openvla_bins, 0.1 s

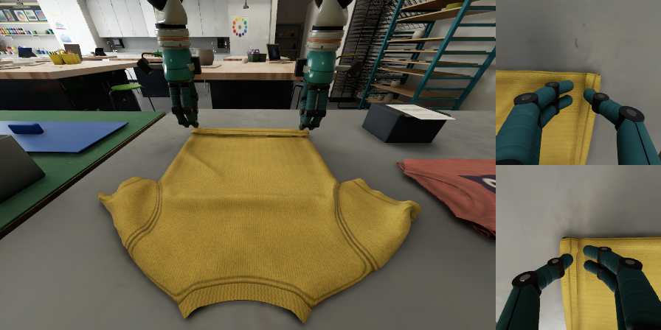R 144 -109 411, 1 77 64, -1 64 -77, 14, tips 0 -16 145, 12 15 147, -12 15 146. L -141 -117 417, 0 77 64, 1 -64 77, 14, tips 0 16 145, 12 -15 146, -12 -15 147. Base. Head 0 35. Camera 199, 0 -82 -57

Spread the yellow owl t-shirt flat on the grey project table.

128 133 130 128 128 128 29 128 128 128 128 128 128 128 128 128 128 132 131 128 128 128 28 128 128 128 128 128 128 128 128 128 128 128 128 128 128
